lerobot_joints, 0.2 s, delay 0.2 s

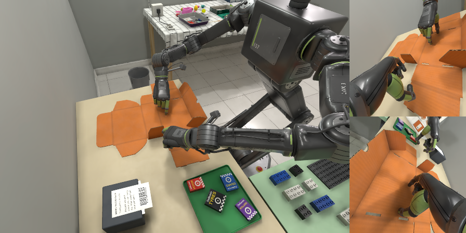R joints 47 27 -50 84 72 -69 -37, 509 -72 796, 1 0 -100, 27 96 0, 49, tips 15 2 124, 15 88 124, 6 44 74, -10 40 66, -21 39 59. L joints 80 50 -98 85 113 -33 -30, 545 174 834, -1 -18 -98, -63 76 -14, 26, tips 17 -19 106, 16 -75 107, 6 -44 75, -10 -40 67, -22 -39 60. Torso joints 380. Base. Camera 683 554 1415, -23 -65 -73, -94 33 1
{"right_j1.pos": 47.4, "right_j2.pos": 27.2, "right_j3.pos": -49.7, "right_j4.pos": 84.0, "right_j5.pos": 72.0, "right_j6.pos": -69.4, "right_j7.pos": -36.9, "right_grip.pos": 51, "right_thumb_x.pos": 15.2, "right_thumb_y.pos": 2.4, "right_thumb_z.pos": 123.5, "right_index_x.pos": 15.2, "right_index_y.pos": 88.1, "right_index_z.pos": 124.1, "right_middle_x.pos": 6.0, "right_middle_y.pos": 43.8, "right_middle_z.pos": 74.0, "right_ring_x.pos": -9.7, "right_ring_y.pos": 40.2, "right_ring_z.pos": 66.0, "right_little_x.pos": -21.1, "right_little_y.pos": 39.4, "right_little_z.pos": 59.2, "left_j1.pos": 79.5, "left_j2.pos": 49.8, "left_j3.pos": -98.2, "left_j4.pos": 85.0, "left_j5.pos": 113.0, "left_j6.pos": -33.4, "left_j7.pos": -30.1, "left_grip.pos": 27, "left_thumb_x.pos": 16.7, "left_thumb_y.pos": -18.7, "left_thumb_z.pos": 106.3, "left_index_x.pos": 16.3, "left_index_y.pos": -75.4, "left_index_z.pos": 107.3, "left_middle_x.pos": 6.1, "left_middle_y.pos": -43.7, "left_middle_z.pos": 74.6, "left_ring_x.pos": -9.9, "left_ring_y.pos": -40.3, "left_ring_z.pos": 66.6, "left_little_x.pos": -21.6, "left_little_y.pos": -39.1, "left_little_z.pos": 60.1, "t1.pos": 379.5, "forward.pos": 0.0, "left.pos": 0.0, "turn_left.pos": 0.0}

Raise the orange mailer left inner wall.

{"right_j1.pos": 46.0, "right_j2.pos": 27.0, "right_j3.pos": -50.0, "right_j4.pos": 82.6, "right_j5.pos": 71.9, "right_j6.pos": -68.1, "right_j7.pos": -38.5, "right_grip.pos": 48, "right_thumb_x.pos": 12.7, "right_thumb_y.pos": 6.4, "right_thumb_z.pos": 123.0, "right_index_x.pos": 14.3, "right_index_y.pos": 91.1, "right_index_z.pos": 124.1, "right_middle_x.pos": 6.1, "right_middle_y.pos": 43.8, "right_middle_z.pos": 73.9, "right_ring_x.pos": -9.8, "right_ring_y.pos": 40.3, "right_ring_z.pos": 66.5, "right_little_x.pos": -20.9, "right_little_y.pos": 39.3, "right_little_z.pos": 59.1, "left_j1.pos": 74.2, "left_j2.pos": 53.0, "left_j3.pos": -89.3, "left_j4.pos": 82.6, "left_j5.pos": 122.0, "left_j6.pos": -46.9, "left_j7.pos": -56.7, "left_grip.pos": 27, "left_thumb_x.pos": 16.0, "left_thumb_y.pos": -18.1, "left_thumb_z.pos": 106.6, "left_index_x.pos": 16.3, "left_index_y.pos": -75.5, "left_index_z.pos": 107.4, "left_middle_x.pos": 6.1, "left_middle_y.pos": -43.7, "left_middle_z.pos": 74.7, "left_ring_x.pos": -9.9, "left_ring_y.pos": -40.3, "left_ring_z.pos": 66.6, "left_little_x.pos": -21.4, "left_little_y.pos": -39.1, "left_little_z.pos": 60.1, "t1.pos": 379.0, "forward.pos": 0.1, "left.pos": 0.0, "turn_left.pos": 0.0}
